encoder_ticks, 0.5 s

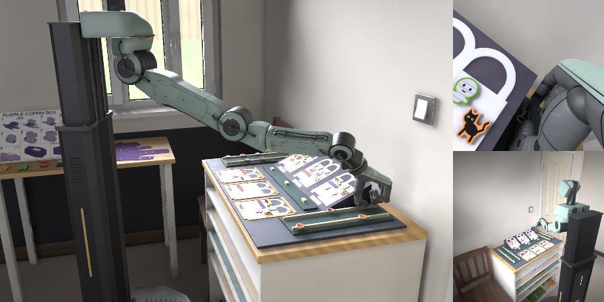R joints 17 59 30 26 -59 -44, 872 -149 26, 3 2 -100, 94 33 4, 7, tips 22 36 128, 24 73 130, 8 52 86, -13 48 76. Torso joints 601. Base. Camera 495 -1429 619, -7 95 -30, 100 7 -2
2246,2715,2390,2349,1382,1542,7,22,36,128,24,73,130,8,52,86,-13,48,76,601,0,0,2048

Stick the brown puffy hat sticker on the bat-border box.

2264,2622,2603,2332,1267,1582,4,22,39,128,24,71,130,8,52,83,-13,49,73,600,0,0,2048
